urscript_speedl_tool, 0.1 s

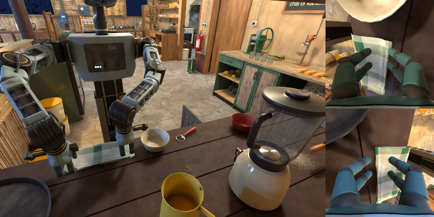R -338 487 420, -12 94 32, -34 -35 87, 36, tips 19 -26 131, 19 26 131, -19 27 131, -19 -27 131. L -148 487 512, -11 96 27, 35 29 -89, 35, tips 19 25 131, 19 -25 131, -19 -26 131, -19 26 131. Camera 1400, 1 50 87, 100 -2 0

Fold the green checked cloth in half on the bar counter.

speedl(in_tool([0.003, 0.031, -0.097, 0.00, 0.00, 0.00]), a=5) # right
rq_move(172) # right
set_thumb([0.000, 0.000, 0.000]) # right
set_index([0.000, 0.000, 0.000]) # right
set_middle([0.000, 0.000, 0.000]) # right
set_ring([0.000, 0.000, 0.000]) # right
speedl(in_tool([-0.002, -0.030, -0.103, 0.00, 0.00, 0.00]), a=5) # left
rq_move(175) # left
set_thumb([0.000, 0.000, 0.000]) # left
set_index([0.000, 0.000, 0.000]) # left
set_middle([0.000, 0.000, 0.000]) # left
set_ring([0.000, 0.000, 0.000]) # left
